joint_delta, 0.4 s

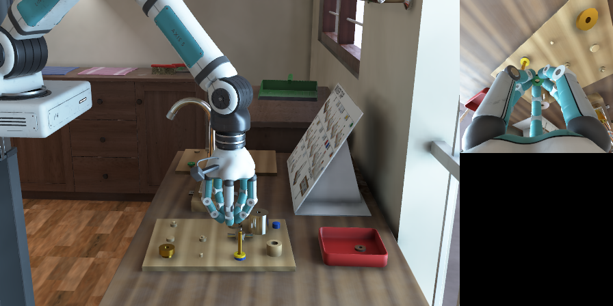R joints 23 45 93 0 42 -115, 593 -227 899, 0 0 -100, -3 100 0, 19, tips 0 -16 147, 17 -5 147, 11 15 146, -10 15 147, -14 -5 147. Torso joints 736. Base. Camera 678 -1242 1352, -8 95 -30, 100 8 0

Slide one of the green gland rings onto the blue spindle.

R509530431499538491485t500506497i493502497m496495497r505493496l507502496 B500500500
